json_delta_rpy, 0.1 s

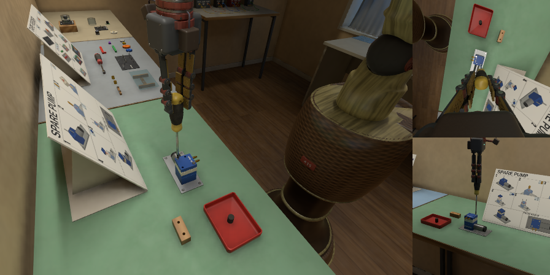R 651 -151 264, 1 -1 -100, 97 26 1, 31. Camera 835 240 533, -44 -62 -66, -85 53 6

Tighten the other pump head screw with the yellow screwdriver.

{"arm": {"rotation": {"roll": 0.0, "pitch": 0.0, "yaw": -3.2}, "grip": 0.01}}
